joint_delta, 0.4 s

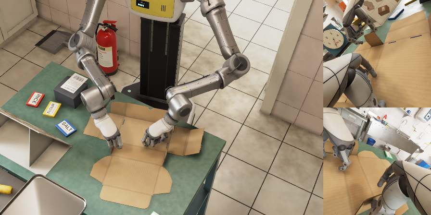R joints 57 12 -42 62 56 -55 -5, 777 45 878, -1 13 -99, 66 74 9, 20, tips 16 25 122, 17 77 123, 6 47 80, -11 43 72. L joints 42 45 -50 94 59 -52 2, 687 194 833, 1 1 -100, -69 72 0, 39, tips 13 -12 128, 16 -88 129, 6 -47 80, -11 -43 71. Torso joints 753. Base. Camera 1779 466 2362, -64 -15 -75, -28 96 5

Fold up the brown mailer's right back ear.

R518449486427490537494499t500500501i500500500m500501500r500500500 L491490494479502519482485t502488501i501497501m500500500r500500500 T499
